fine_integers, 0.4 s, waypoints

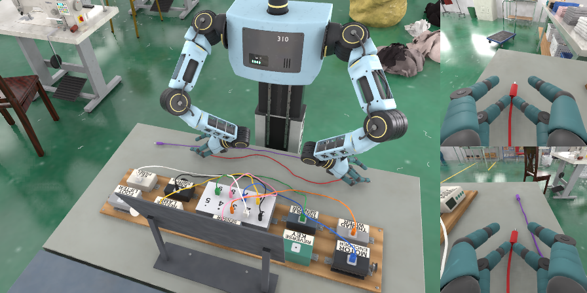R 186 -288 48, 2 -89 -46, -100 -2 -1, 43, tips 18 -29 131, 19 30 132, -19 6 128, -19 -11 131. L 169 370 53, -15 87 -47, 98 19 4, 45, tips 19 30 131, 19 -31 131, -19 -12 131, -19 5 128. Base. Camera 1119 225 1085, -65 -29 -70, -33 94 -7
18573,-28761,4840,15663,-15462,9643,4302,1816,-2935,13112,1857,2987,13156,-1857,558,12774,-1857,-1141,13142,16940,37034,5310,-13691,-16970,-8700,4451,1856,3020,13142,1857,-3052,13119,-1857,-1154,13082,-1857,537,12777,0,0,0

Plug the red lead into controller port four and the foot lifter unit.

22499,-29758,8568,16452,-17819,8621,4372,1814,-2938,13112,1857,2932,13053,-1857,-866,11932,-1857,416,12441,20937,29963,9577,-12601,-20438,-7700,4395,1856,3024,13143,1857,-3046,13153,-1857,386,12400,-1857,-907,11915,6,-5,2
